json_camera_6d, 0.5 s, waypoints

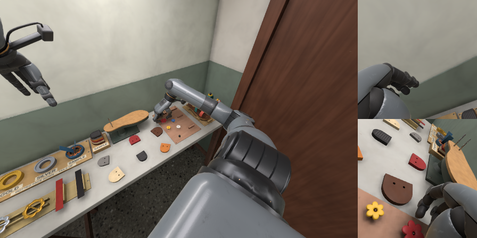R -96 6 744, 1 71 70, -90 31 -30, 23, tips 17 19 107, 26 73 109, 6 44 75, -13 40 67. L -393 -72 362, 0 72 69, 77 44 -46, 96, tips 17 13 122, 29 -106 123, 6 -107 125, -18 -107 121. Camera 539, 0 -72 -69
{"right": {"position": [-0.096, 0.006, 0.744], "rotation": [0.430, 0.630, -0.646, -0.903, 0.306, -0.303], "gripper": 0.023, "thumb": [0.017, 0.019, 0.107], "index": [0.026, 0.073, 0.109], "middle": [0.006, 0.044, 0.075], "ring": [-0.013, 0.040, 0.067]}, "left": {"position": [-0.393, -0.072, 0.362], "rotation": [0.637, -0.536, 0.555, 0.771, 0.442, -0.458], "gripper": 0.096, "thumb": [0.017, 0.013, 0.122], "index": [0.029, -0.106, 0.123], "middle": [0.006, -0.107, 0.125], "ring": [-0.018, -0.107, 0.121]}}

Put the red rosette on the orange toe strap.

{"right": {"position": [-0.096, 0.010, 0.748], "rotation": [0.430, 0.631, -0.645, -0.903, 0.306, -0.302], "gripper": 0.016, "thumb": [0.017, 0.024, 0.107], "index": [0.026, 0.068, 0.109], "middle": [0.006, 0.043, 0.074], "ring": [-0.013, 0.040, 0.067]}, "left": {"position": [-0.393, -0.072, 0.362], "rotation": [0.637, -0.536, 0.555, 0.771, 0.442, -0.458], "gripper": 0.096, "thumb": [0.017, 0.013, 0.122], "index": [0.029, -0.106, 0.123], "middle": [0.006, -0.107, 0.125], "ring": [-0.018, -0.107, 0.121]}}
